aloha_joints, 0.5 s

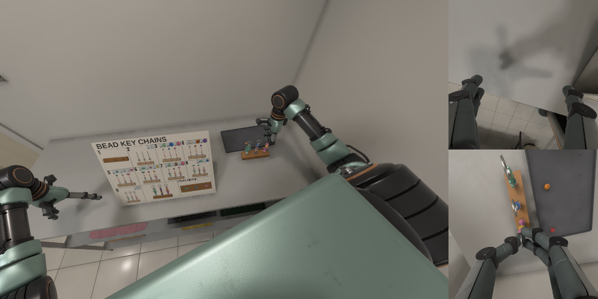R joints 9 47 106 50 -110 37, 438 -429 926, 0 0 -100, 91 -42 0, 0, tips 0 -5 145, 12 4 146, -12 6 147. L joints 24 28 83 27 -108 87, 523 420 875, 0 0 -100, 0 -100 0, 126, tips 0 75 145, 12 -74 147, -12 -74 147. Torso joints 734. Base. Camera 119 -32 1486, 52 -26 -81, -44 -90 0
[0.425, 0.488, 1.448, 0.465, -1.887, 1.510, 1.00, 0.000, 0.075, 0.145, 0.012, -0.074, 0.147, -0.012, -0.074, 0.147, 0.156, 0.821, 1.856, 0.870, -1.912, 0.654, 0.00, 0.000, -0.005, 0.145, 0.012, 0.004, 0.146, -0.012, 0.006, 0.147, 0.734, 0.000, 0.000, 0.000]

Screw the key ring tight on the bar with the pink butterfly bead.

[0.425, 0.488, 1.449, 0.465, -1.887, 1.510, 1.00, 0.000, 0.075, 0.145, 0.012, -0.074, 0.147, -0.012, -0.074, 0.147, 0.155, 0.821, 1.857, 0.869, -1.912, 0.653, 0.10, 0.000, -0.017, 0.145, 0.012, 0.014, 0.146, -0.012, 0.014, 0.146, 0.734, 0.000, 0.000, 0.000]
